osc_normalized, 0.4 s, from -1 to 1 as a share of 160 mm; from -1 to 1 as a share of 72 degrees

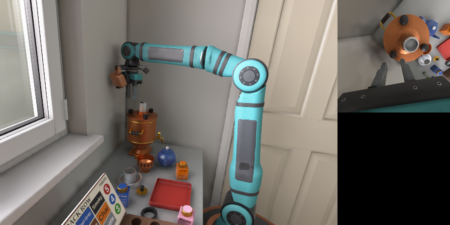R 664 95 311, 0 0 -100, -100 6 0, 34. Camera -66 806 558, 54 -79 -30, -81 -58 8

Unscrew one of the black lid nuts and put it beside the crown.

[-0.002, -0.006, -0.082, 0.000, 0.000, 0.000, 0.37]
